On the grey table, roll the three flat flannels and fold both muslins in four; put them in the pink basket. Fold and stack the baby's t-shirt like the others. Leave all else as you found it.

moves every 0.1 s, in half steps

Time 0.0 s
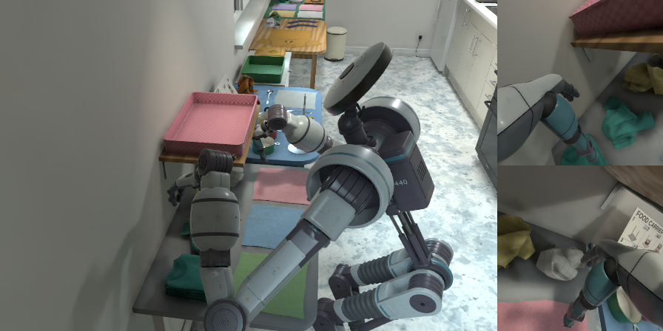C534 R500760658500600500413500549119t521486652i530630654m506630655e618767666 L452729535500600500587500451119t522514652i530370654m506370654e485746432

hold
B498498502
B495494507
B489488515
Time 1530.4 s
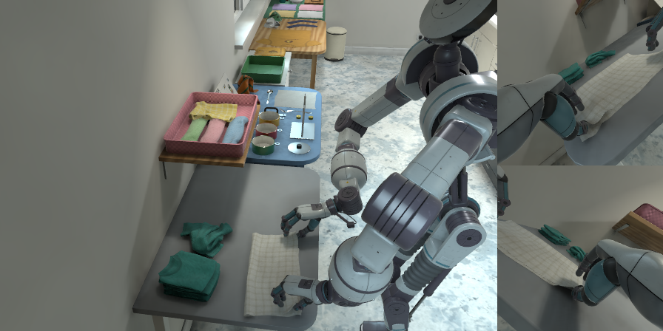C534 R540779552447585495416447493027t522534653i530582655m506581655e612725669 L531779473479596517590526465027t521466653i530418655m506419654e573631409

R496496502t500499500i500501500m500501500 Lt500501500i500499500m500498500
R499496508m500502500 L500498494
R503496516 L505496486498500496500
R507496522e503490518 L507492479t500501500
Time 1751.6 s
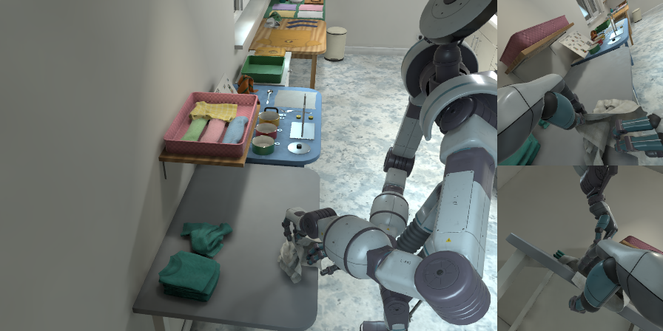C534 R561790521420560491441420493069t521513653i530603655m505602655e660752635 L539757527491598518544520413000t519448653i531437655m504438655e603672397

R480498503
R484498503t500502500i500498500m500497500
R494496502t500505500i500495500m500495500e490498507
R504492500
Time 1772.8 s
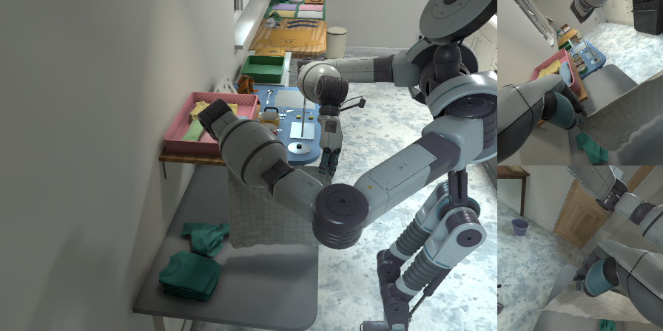C534 R564691532499600500479500402000t518551653i531563655m504561655e563663669 L486690543500600500489500401000t519448653i531438655m504438656e551656435

hold
hold
hold
hold
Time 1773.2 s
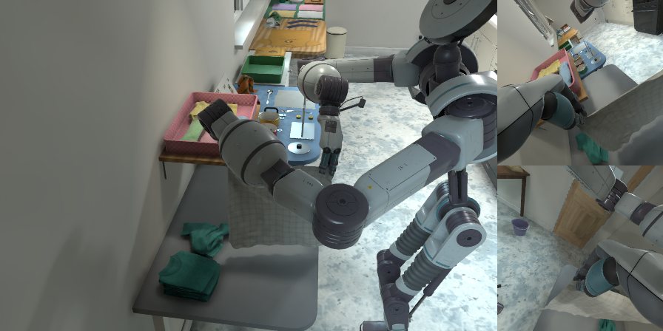C534 R564691532499600500479500402000t518551653i531563655m504561655e563663669 L486690543500600500489500401000t519448653i531438655m504438656e551656435

hold
R500512502 L502512502
R498524504 L504524504
R498532502 L504532500
R496528496 L502526496
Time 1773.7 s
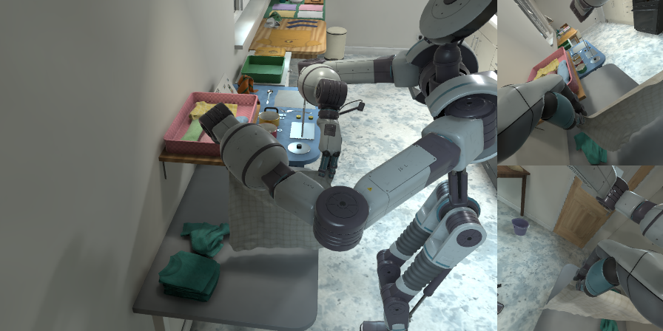C534 R564695533500600500479500402000t518551653i531563655m504561655e565665670 L487694544500600499489499401000t519448653i531438655m504438656e551658434

R497524486e497508492 L499524486
R496520478 L498520478
R496516470 L498516470
R496514466 L496514464
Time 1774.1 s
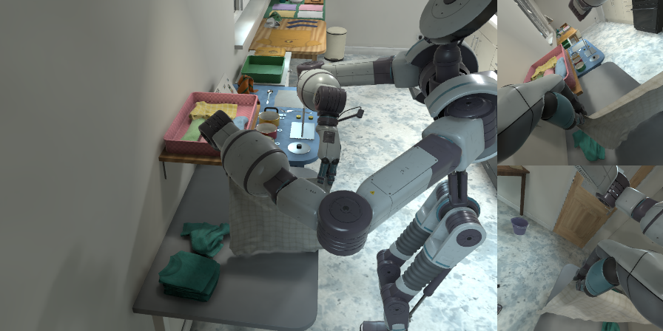C534 R563699529500600500479500402000t518551653i531563655m504561655e563667666 L487698540500600500489500401000t519448653i531438655m504438656e553660432

R494512464 L495514462e515498479
R493510462 L496512464e515496479
R496512464 L496512464e515498481
R496514464 L496514464
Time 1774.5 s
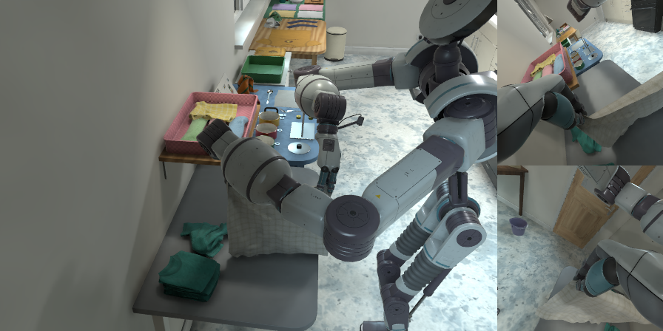C534 R562701521500600501479501402000t518551653i531563655m504561655e560669659 L486701533500600500489500401000t519448653i531438655m504438656e556660428

R496518466 L496518466
R496522468 L496522468
R496526470 L494526468
R494528470 L496528470
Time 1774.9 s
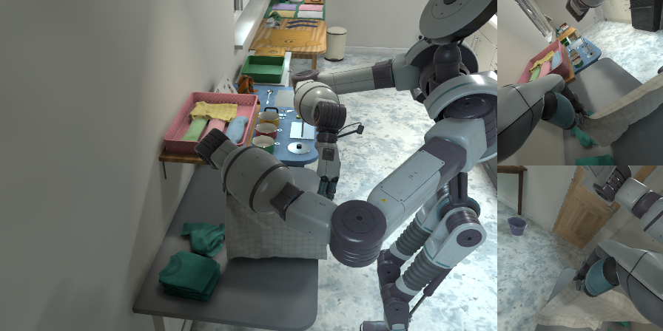C534 R561706515500600501479501402000t518551653i531563655m504561655e558672652 L485705526500600500489500401000t519448653i531438655m504438656e559661425

R496530472 L496530472
R496528472 L496528472
R496528472498500500500 L496528470
R496530472496500500500 L498532470
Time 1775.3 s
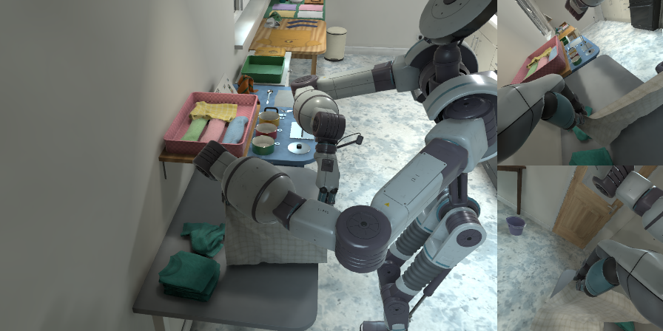C534 R560712509500600500479500402000t518551653i531563655m504561655e557676647 L484711520500600500489500401000t519448653i531438655m504438656e562663423

R496532474496500500500 L496530472
R498534476496500502500 L496532474
R496532474494500502500 L496532474e509502491
R496532472 L498532472
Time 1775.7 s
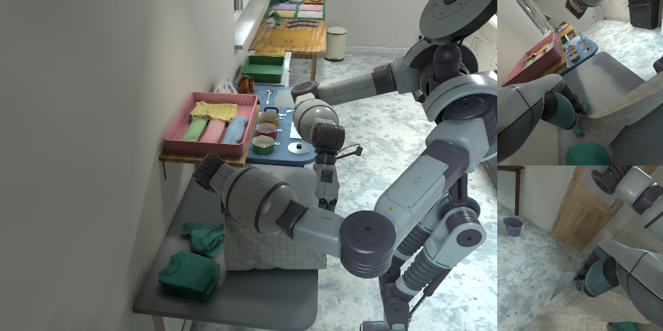C534 R559718503499600497479497402000t518551653i531563655m504561655e558682644 L483718514500600500489500401000t519448653i531438655m504438656e564665421

R496530474496500502500 L496530472
R498532474496500502500 L496532472
R496534474494500500500e505522486 L496532472
R496532474e505520484 L496532472
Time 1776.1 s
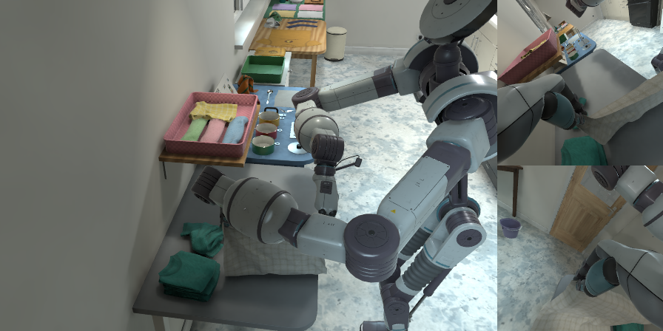C534 R559725498499600495479495402000t518551653i531563655m504561655e559687640 L483724509500600500489500401000t519448653i531438655m504438656e566666419

R494532472494500502500e507522483 L496534470
R498536472494500502500 L496534470
R498538472494500502500 L498538470
R496536470494500502500 L496536470
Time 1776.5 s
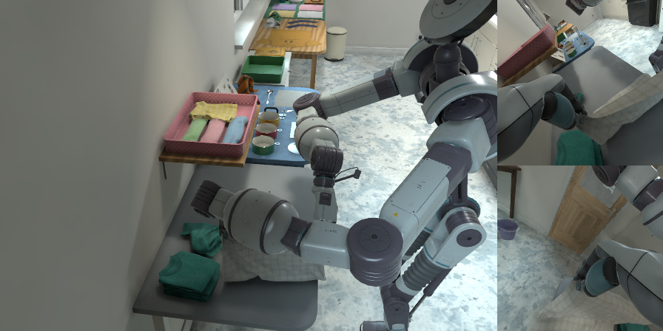C534 R558732492498600491479491403000t518551653i531563655m504561655e561692637 L482731503500600500489500401000t519448653i531438655m504438656e568668418

R494536470494500502500 L496536468
R496538470494500500500 L496536468
R496538470492500501500 L496538468
R496538470492500503500 L496536468
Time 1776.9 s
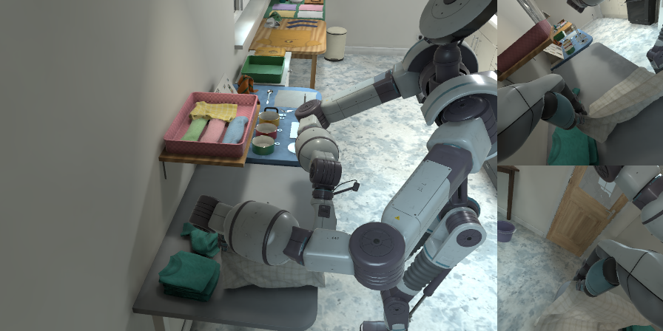C534 R557740486498599487480487403000t518551653i531563655m504561655e563698632 L481739496500600500489500401000t519448653i531438655m504438656e570670418

R496536470494500502500 L498538468e506504498
R496534472494500502500 L496534470
R497520482 L497520482
hold
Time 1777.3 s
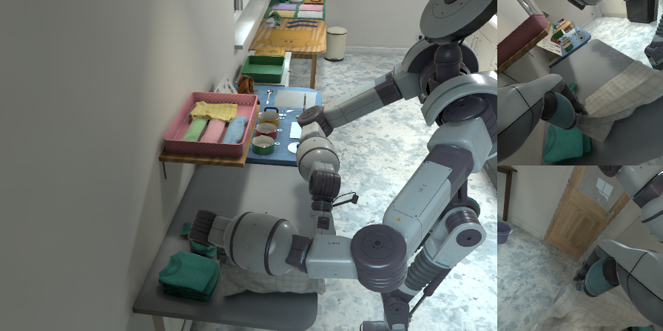C534 R556746480496599484480483404000t518551653i531563655m504561655e566702629 L480746491500600500489500401000t519448653i531438655m504438656e571672417

hold
R500500502 L500498500
hold
hold
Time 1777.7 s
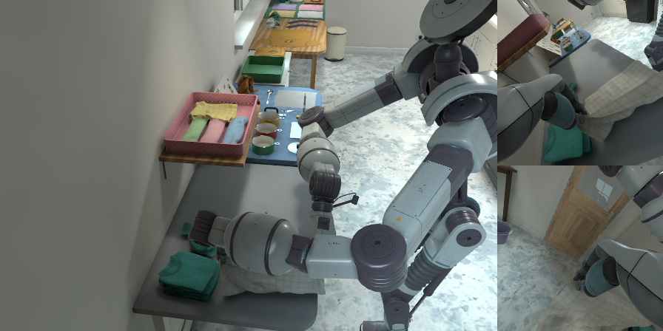C534 R556746480496599483480483404000t518551653i531563655m504561655e566702629 L480745491500600500489500401000t519448653i531438655m504438656e571672417

hold
L500498498
hold
hold
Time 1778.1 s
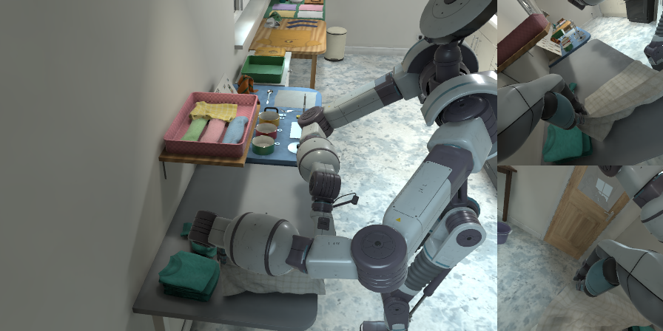C534 R556746480496599483480483404000t518551653i531563655m504561655e566702629 L480745490500600500489500401000t519448653i531438655m504438656e571671417

hold
hold
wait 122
R505508516496498500500 L505508508496498500500
R508514532492498501500 L507516516492496501500
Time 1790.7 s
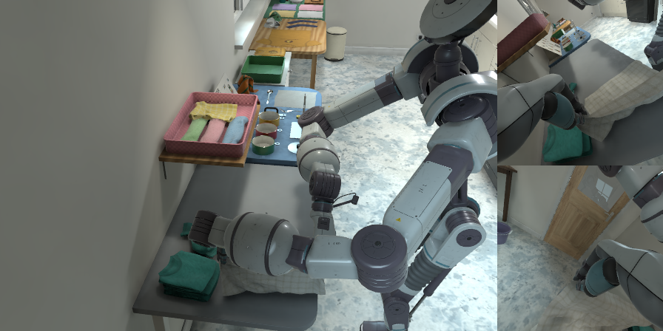C534 R556746481496598482480482404000t518551653i531563655m504561655e566703630 L480746491500600499490499401000t519448653i531438655m504438656e571671417

R511520543490498503500 L510520523490496501500
R511518541490496503500 L510518523490496501500
R511520539490496501500 L509518521490498501500
R509520537490496501500 L509520517490498501500
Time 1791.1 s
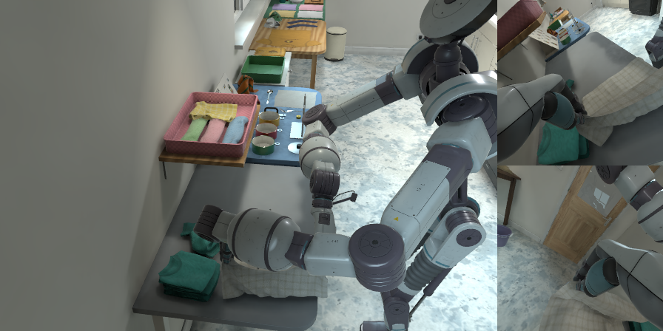C534 R558750489495597476483475405000t518551653i531563655m504561655e572706641 L482750495500600492492492401000t519448653i531437655m504438656e570672418

R509522537490496501500 L507520520490496501500
R509522537490496503500e519498549 L507520522490496501500
R506520536492496501500e515494545 L506520524492496501500
R502520534494496500500e513494539 L504520522492498503500
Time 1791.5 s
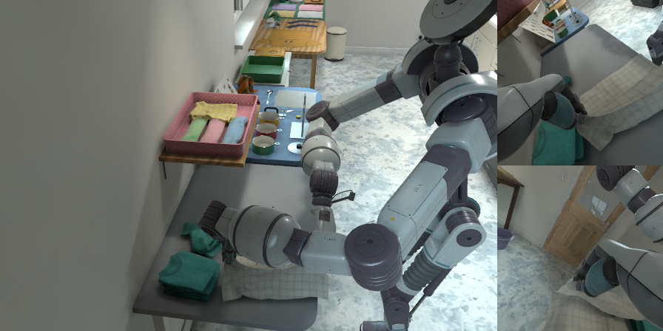C534 R560754496494595469485469406000t518551653i531563655m504561655e576706651 L484754499500599485495485401000t519447653i531437655m504438656e569673420

R502522532494496500500e514494535 L502522524494498500500
R502524530494496500500e512494533 L502522524494498500500
R500522530494498500500e510490531 L502520526492496501500
R500522528494498500500e508488530 L502522526492496501500
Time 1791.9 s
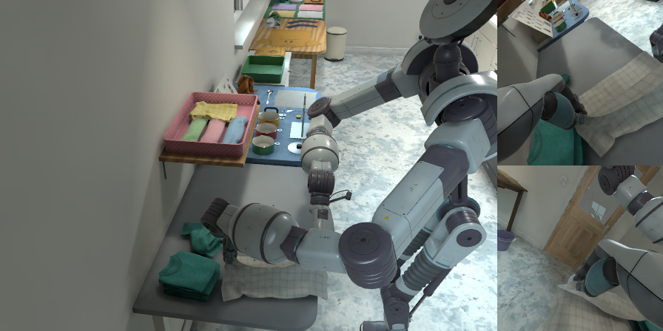C534 R560759502495594465488465407000t518551653i531562655m504561655e579705658 L484758503500598480497480402000t519447653i531437655m504438656e566675423

R500522530494496500500e508486530 L500520526494498500500
R500522530494496500500e506484528 L502522524494498500500
R502524530494496500500 L502524526492498501500
R500522530494498500500 L502522526492498503500
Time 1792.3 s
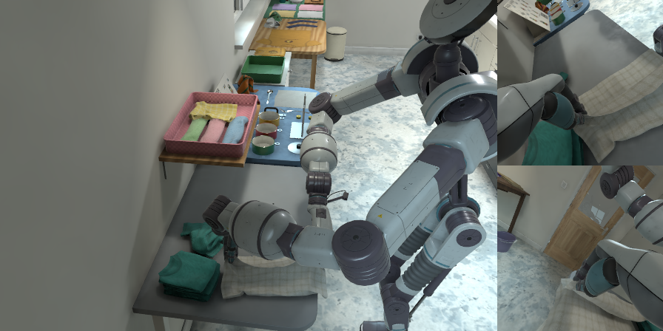C534 R560763508495592461490461409000t518551653i531562655m504561655e581702664 L484763508501597476499476403000t519447653i531437655m504438656e564677427

R500522530494498500500 L502520530494498500500e483504519
R500522532 L502522528494498500500e483504521
R502522532496500500500 L500520530494500500500
R500520532496500500500 L500520530494500500500
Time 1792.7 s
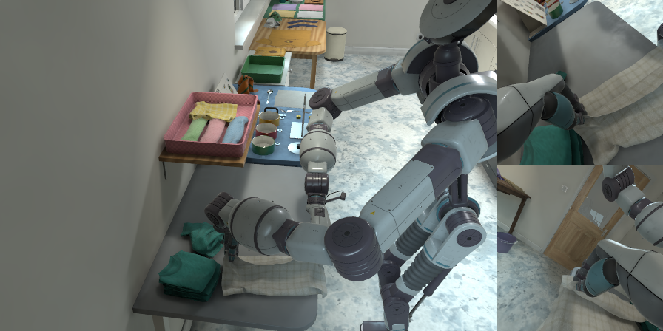C534 R561767514495591458491458410000t518551653i531562655m504561655e582699669 L484767514501596471500471404000t519447653i531437655m504438656e560678432

R502524534494500498500 L502524532494500500500
R498520532494500500500 L500522532494500500500
R500522532496500500500 L500520532494500500500
R500520530496498500500 L500520528494500500500
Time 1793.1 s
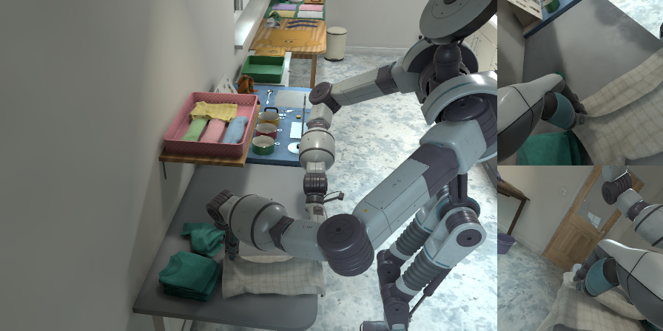C534 R561772521494589455490454412000t518551653i531562655m504561655e581694673 L485771520501594467500467406000t519447653i531437655m504438656e557681438

R501514518 L501514520
hold
L500500500
R500498500
